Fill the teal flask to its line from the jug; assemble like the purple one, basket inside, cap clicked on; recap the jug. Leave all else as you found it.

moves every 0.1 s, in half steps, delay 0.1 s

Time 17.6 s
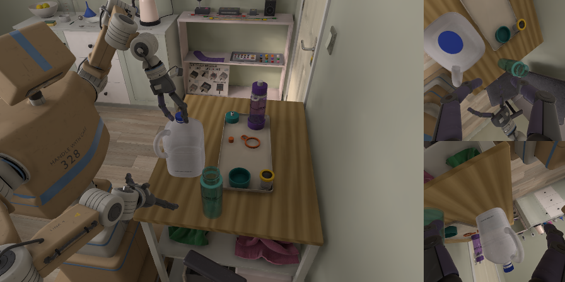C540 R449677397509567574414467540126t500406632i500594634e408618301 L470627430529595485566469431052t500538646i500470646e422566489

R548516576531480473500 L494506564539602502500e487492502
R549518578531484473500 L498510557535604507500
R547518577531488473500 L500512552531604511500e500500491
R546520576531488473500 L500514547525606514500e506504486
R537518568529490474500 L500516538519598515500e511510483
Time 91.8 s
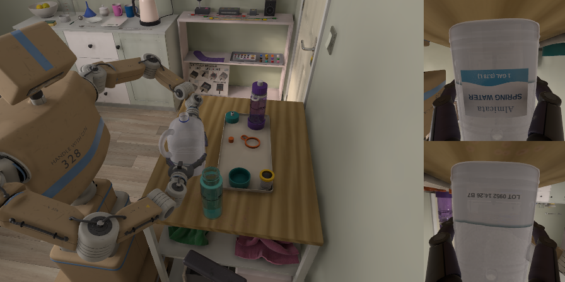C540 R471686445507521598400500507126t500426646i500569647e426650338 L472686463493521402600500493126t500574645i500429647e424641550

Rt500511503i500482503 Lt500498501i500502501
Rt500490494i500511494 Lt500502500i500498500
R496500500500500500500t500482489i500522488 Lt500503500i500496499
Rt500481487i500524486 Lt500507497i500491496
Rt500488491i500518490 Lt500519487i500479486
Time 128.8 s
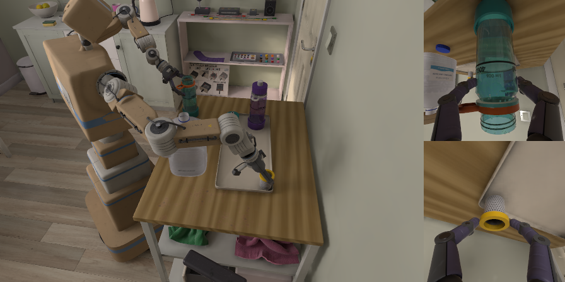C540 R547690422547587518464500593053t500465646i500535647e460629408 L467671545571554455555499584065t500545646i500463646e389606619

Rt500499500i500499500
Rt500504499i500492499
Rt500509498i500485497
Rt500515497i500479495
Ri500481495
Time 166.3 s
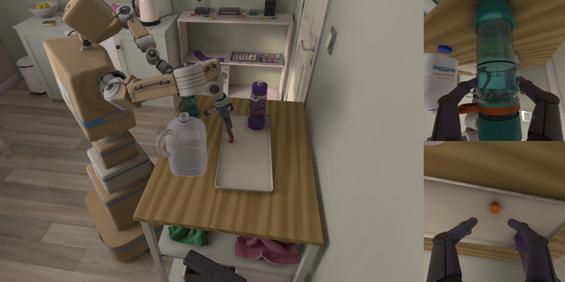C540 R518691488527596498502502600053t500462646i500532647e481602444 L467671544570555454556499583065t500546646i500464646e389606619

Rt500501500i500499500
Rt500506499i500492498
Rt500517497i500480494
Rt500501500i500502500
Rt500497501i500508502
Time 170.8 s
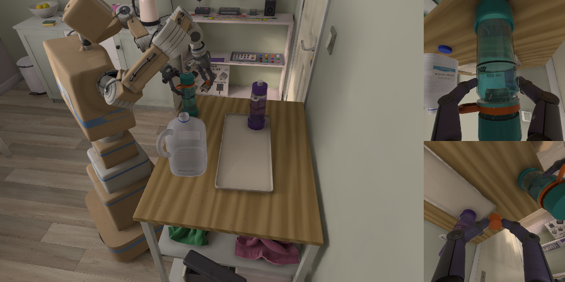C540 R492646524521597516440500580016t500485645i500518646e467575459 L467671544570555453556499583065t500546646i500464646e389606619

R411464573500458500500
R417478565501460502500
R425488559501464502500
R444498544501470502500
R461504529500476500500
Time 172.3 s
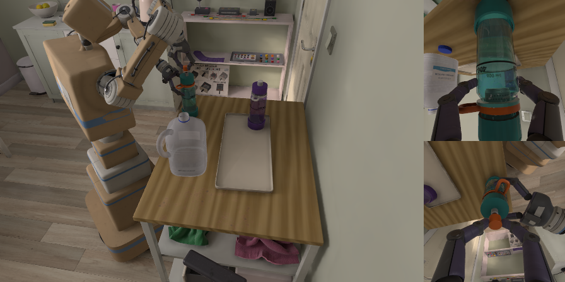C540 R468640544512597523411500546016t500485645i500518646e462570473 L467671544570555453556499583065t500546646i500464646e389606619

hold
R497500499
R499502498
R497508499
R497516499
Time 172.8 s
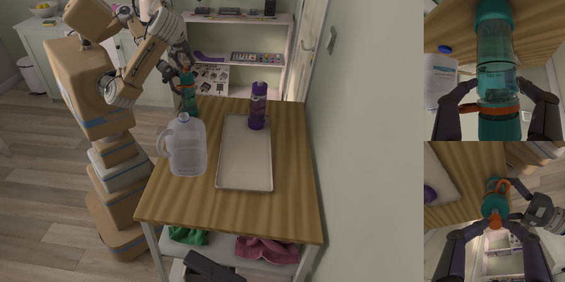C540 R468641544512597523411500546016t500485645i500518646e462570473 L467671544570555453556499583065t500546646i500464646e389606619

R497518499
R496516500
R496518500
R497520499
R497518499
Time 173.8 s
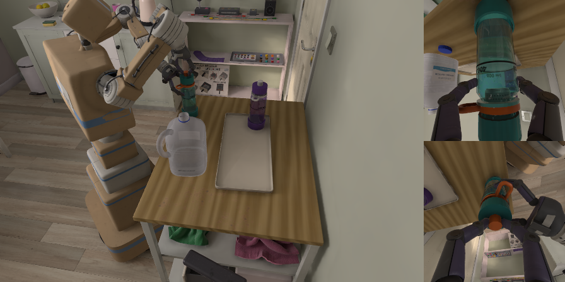C540 R468648545512596524411499546016t500485645i500517645e465573473 L466671544570554453556499583065t500546646i500464646e389606619

R497500499t500500501i500499500
R498500501t500498500i500502500
R497498499t500496500i500503500
R496488500i500503500
R496476500
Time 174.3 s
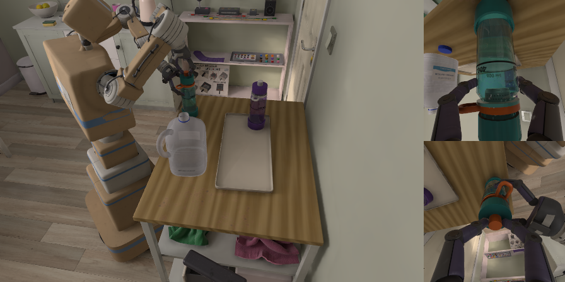C540 R468647544511597523411500546023t500481645i500521646e465573474 L467671544570554453556499583065t500546646i500464646e389606619

R493470499t500498500
R493472499t500503501i500496501
Rt500503501i500496501
R498496501
Rt500503500i500495500
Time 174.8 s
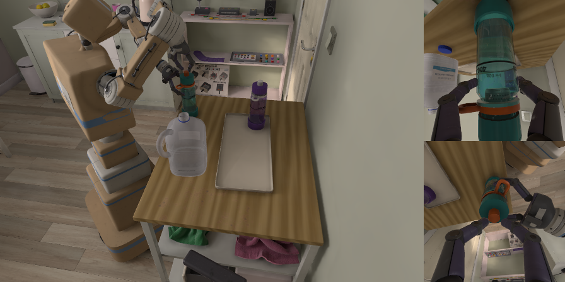C540 R467642545512597523411500546020t500482646i500519647e463571473 L466671544570555453556499583065t500546646i500464646e389606619

Rt500506498i500490497
R497500499t500504500i500495500
Rt500504500i500495500
Rt500502501i500497501
Rt500504501i500496501
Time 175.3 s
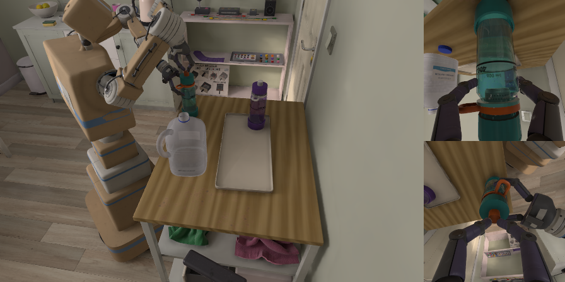C540 R467643545512597523411500546007t500488646i500512646e463571473 L467671544570555453556499583065t500546646i500464646e389606619

Rt500504500i500496500
R497500499t500499500i500495500
Rt500502499
R497504499t500514493i500482490
R497508499t500527485i500468477
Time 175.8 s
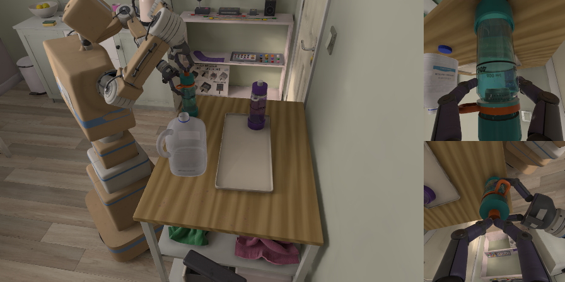C540 R468643545512597523411500546000t500489646i500505646e463571473 L466671544570555453556499583065t500546646i500464646e389606619

R496512500t500533479i500462468
R496514500t500531480i500464471
R496518500
R496520500i500465472
R494524501t500502499i500500501
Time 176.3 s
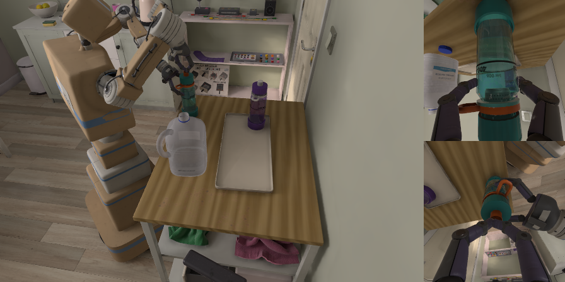C540 R468644544512596524411500546000t500492645i500502643e464572473 L466671545570555454556499583065t500546646i500464646e389606619

R494528501t500514493i500483491
R496534500t500525485i500469478
R498498501498500501500t500529482i500465473 L498496501500496500500
hold
hold
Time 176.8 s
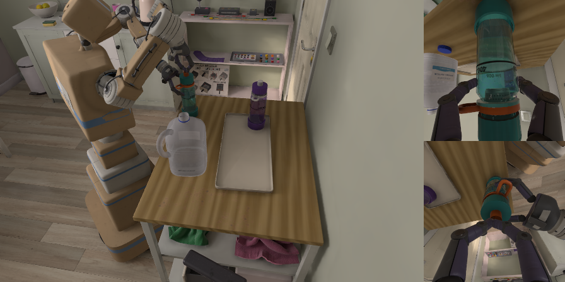C540 R468644545513596523411501546000t500492644i500501642e464572474 L466671545570555455555499584065t500546646i500464646e389606618

hold
R495498498
hold
Rt500526483i500467475 L497498499500504500500t500478497i500530492
R494496501t500521488i500474483 L496496500t500498500i500503500
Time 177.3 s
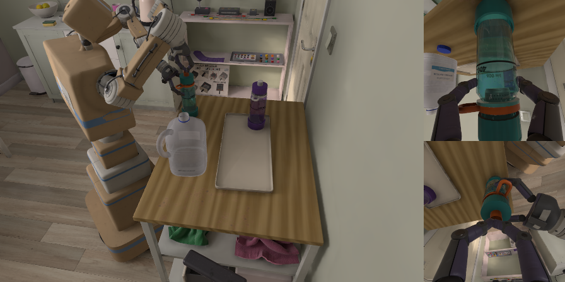C540 R468644544513596523411501546000t500492644i500501642e464572473 L466671545570555455555499584065t500546646i500464646e389606618

Rt500514492i500482490 Lt500502500i500498500
Rt500508495i500491495 Lt500504500i500497500
Rt500501499i500501500 Lt500508500i500487500
Rt500511494i500488493 Lt500513500i500481500
R497494499t500508497i500490496 L493496504t500508500i500486500
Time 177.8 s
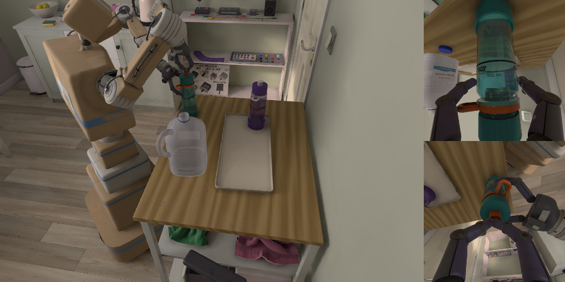C540 R467644545512596523411500546000t500490644i500503643e464572474 L466671545570555454556499583080t500553646i500456646e389606619

R497488499t500483507i500518508 L483488511t500499500i500493500
R498478496t500453507i500552509 L470478520499504503500t500496500i500499500
R501468493501500502500t500440502i500566504 L454472528498510510500t500496500
R505462484503500501500t500450496i500558497 L439462538498512514500
R511464469505502502500t500474494 L425448547500506513500e427446542
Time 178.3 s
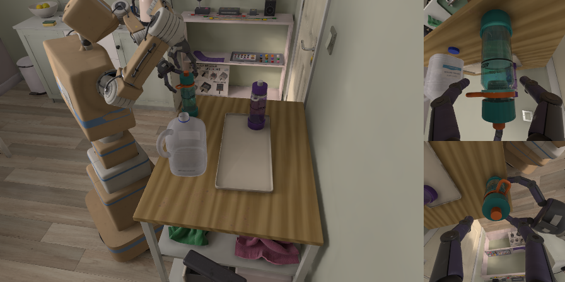C540 R468639543512596524411499546093t500442651i500552652e463571472 L459666550565557450560502580093t500555646i500445646e384602624

R516472456507504501500 L418438551506502512500t500490500i500511500e415430532
R517482446510504497500i500504498 L416436555513500516500i500512500e410424517
R518490443512504496500 L420436559519498519500t500491500i500512500
R523492443510504497500 L420434564523498522500t500495500i500505500
R525494449 L423438560523498522500t500496500i500505500
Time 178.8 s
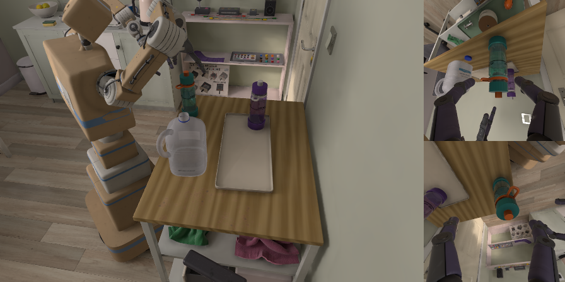C540 R473634531513594532413496549126t500425646i500574647e464573456 L437651565556570456560502580071t500545646i500457647e361585631

R525494458502502499500 L432444551521498519500t500495500i500504500
R524494463503502501500 L441450542517496516500t500501500i500509500
R518494473503504501500e498508474 L453462526510498511500t500490499i500522497e451476487
R509496482 L467474515505498506500t500495499i500506499e467486492
L484486508t500498500i500495500
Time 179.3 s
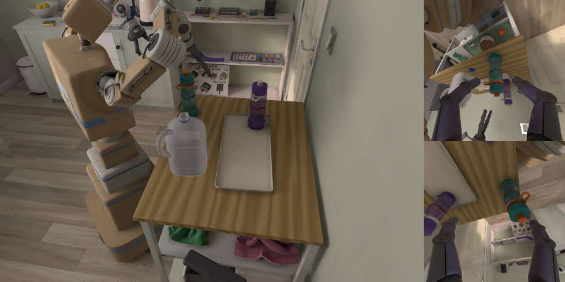C540 R480633521514593535414494551126t500425646i500574647e465577444 L422639576547582468558499582050t500538646i500471646e341574629

R499498498 L495494503
hold
hold
Lt500501500 B499498497
B495491487
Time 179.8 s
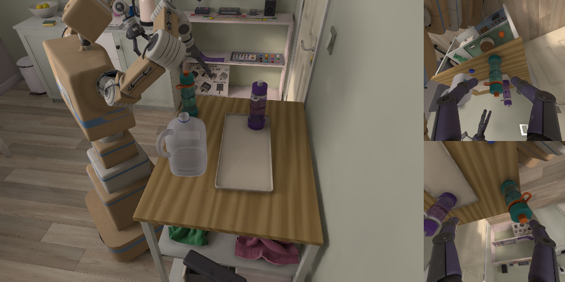C540 R480633521514593534414494551126t500425646i500574647e465577443 L421638576547583469557499582060t500538646i500462646e339573628

B488481472
B482471457
B476463444
B473458437
B472456434
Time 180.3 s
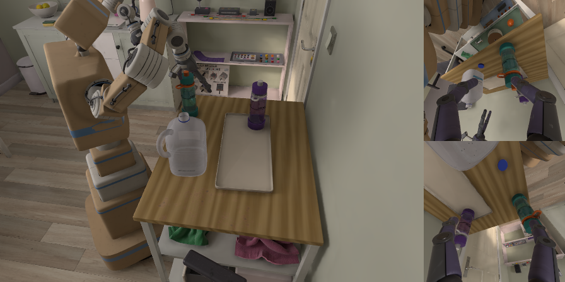C540 R480633487519593532422494563126t500425646i500574647e456577417 L430638551542583462569498573061t500539646i500462646e354573616

B471456433
B473459438
B478465448
B483473460
B490484476
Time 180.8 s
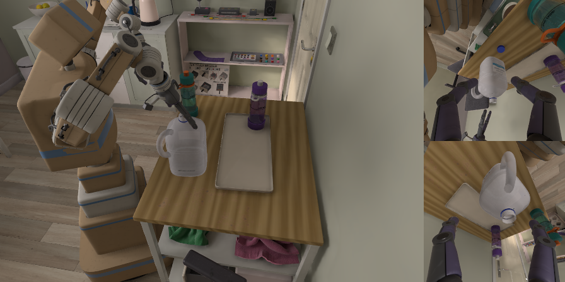C540 R471633437526593527438494578126t500425646i500574647e431577374 L436638511532583454583498556061t500539646i500462646e377573591

B496492489
B499490487
B500480475
L497496490 B499467458
B497457446
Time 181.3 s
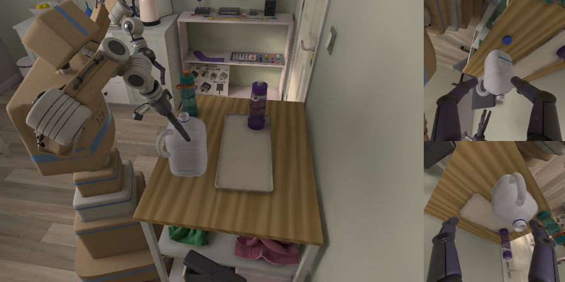C540 R467632418528593524446495584126t500425646i500574647e419577354 L440638494527582450588499547061t500539646i500462646e391573576

B496450437
B496447432
B495447431
B496451436
B497458446
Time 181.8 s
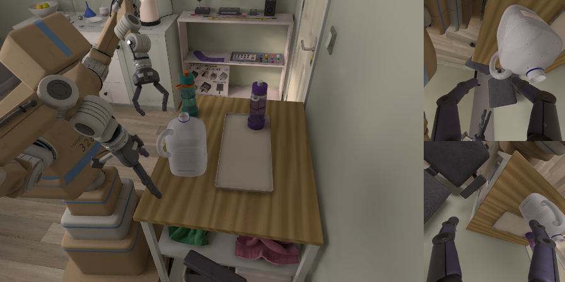C540 R455633370533593518466494594126t500425646i500574647e397577323 L445638451516583446596499527061t500539646i500462646e413573547

B498468459
B498479474
hold
hold
hold
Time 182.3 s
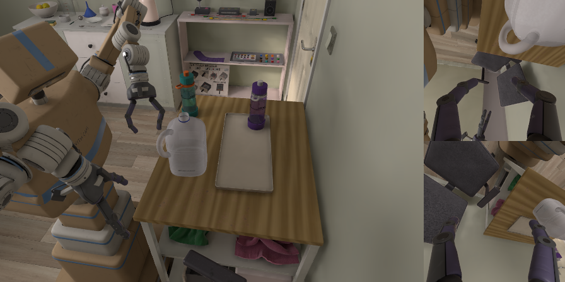C540 R445633349534593514476494597126t500425646i500574647e380577306 L444638430510583445599498516061t500539646i500462646e424574526

hold
hold
hold
hold
hold
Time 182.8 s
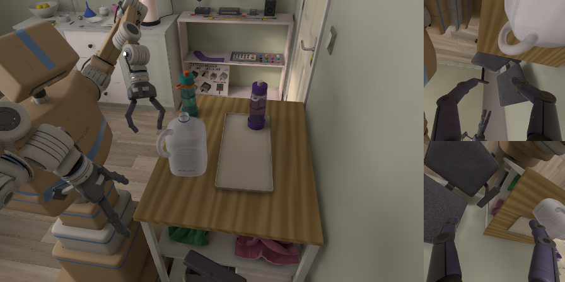C540 R445633349534593514476494597126t500425646i500574647e380577306 L444638431510583445599499516061t500539646i500462646e424573525

L502500517501504493500
L506500533503510487500
L509500556503516485500
L512502575504520487500
L514502596509520495500e485544566
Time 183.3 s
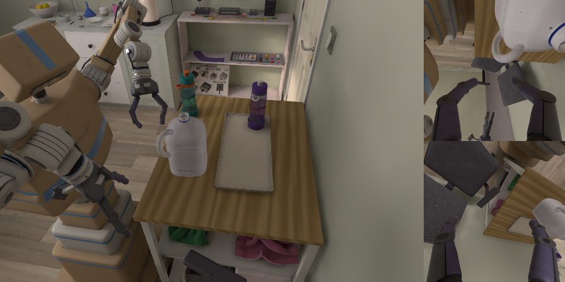C540 R445633349534593514476494597126t500425646i500574647e380577306 L446638439513583445599490508061t500539646i500462646e422575531

L516500611517514507500e488542556
L525498613524502517500e496524527
L533502607529492521500e506504499
L539518593530486518500e516494483
L539540581531486511500
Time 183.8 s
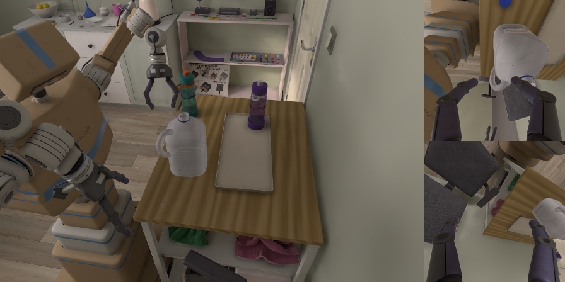C540 R446633350534593514476494597126t500425646i500574647e380577306 L453640468501591459600499502061t500539646i500462646e419584543

L535570568525492501500
L530594559521498493500
L524606551517506489500
L520612544514512488500
L515614533515516490500e530538498
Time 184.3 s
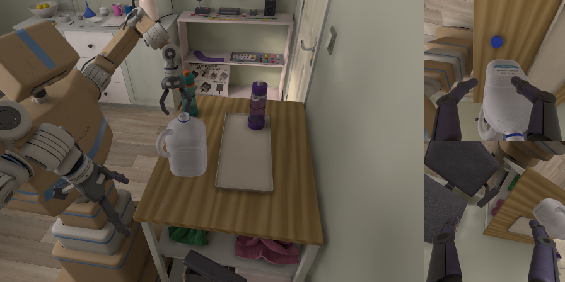C540 R446633350534593514476494597126t500425646i500574647e380577306 L462662485504597477600497503061t500539646i500462646e424589544

L511614526518518495500e542538485
L507604519521518498500e552540471
L505588511523518502500
L502566504520514503500
L500544500515510503500
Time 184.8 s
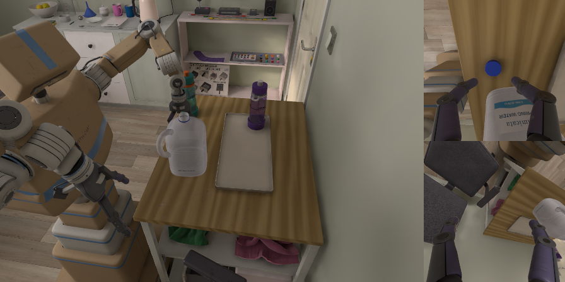C540 R446633350534593514476494597126t500425646i500574647e380577306 L464690491502600494599498486061t500539646i500462646e435600539

L498520501510504502500
L498504501
hold
hold
hold
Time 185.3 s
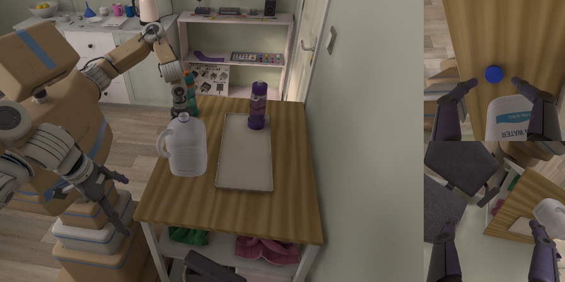C540 R445633350534593514476494597126t500425646i500574647e380577306 L464695491500600500599500483061t500539646i500462646e440601534

hold
L499496498
hold
L499498498
hold
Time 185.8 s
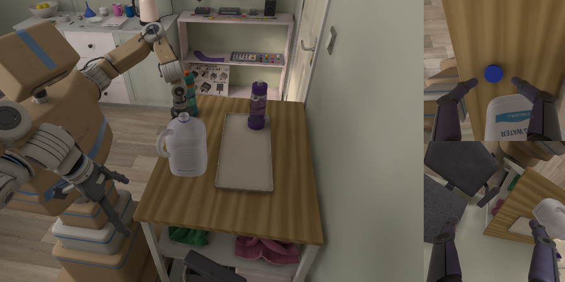C540 R446633350534593514476494597126t500425646i500574647e380577306 L465695491500600500599500483061t500539646i500462646e440601533

hold
L496512502
L496526502
L496530500
L497524499
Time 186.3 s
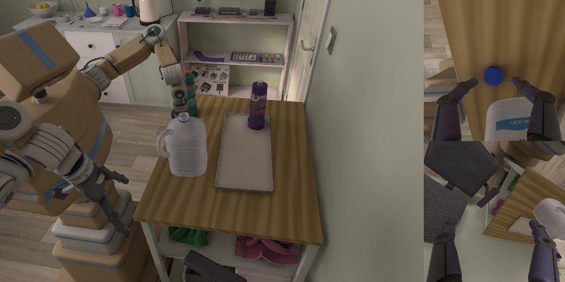C540 R446633350534593514476494597126t500425646i500574647e380577306 L465699491500600500599500483061t500539646i500462646e441603533

L498520501e508520498
L498516501t500495500i500505500e507524501
L498510501e505518502
L498504501t500495500
Lt500495500i500505500
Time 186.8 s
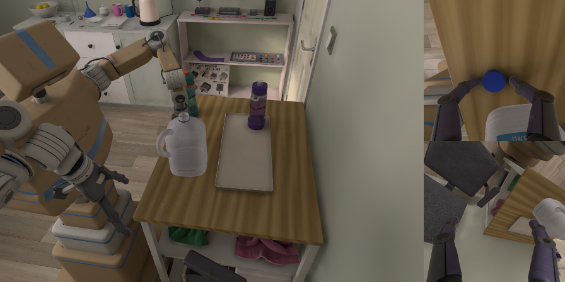C540 R446633350534593514476494597126t500425646i500574647e380577306 L464703491500600500599500483054t500535646i500464646e443608533

L497500499t500495500
Lt500495500
Lt500495500i500505500
Lt500495500
Lt500495500i500505500
